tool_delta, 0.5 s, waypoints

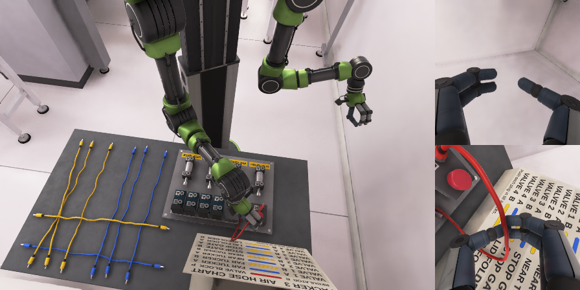R 154 898 198, 54 67 -51, 49 -74 -46, 0, tips 0 -3 127, 12 3 129, -12 3 129. L 614 829 591, 18 47 -86, 3 88 48, 31, tips 0 24 129, 12 -24 130, -12 -24 130. Base. Camera 1073, 2 86 51, 100 -2 0

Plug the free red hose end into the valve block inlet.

R485502477496489509501t500511492i500491495m500490494 L500500500500500500501t500500500i500500500m500500500 B500500500
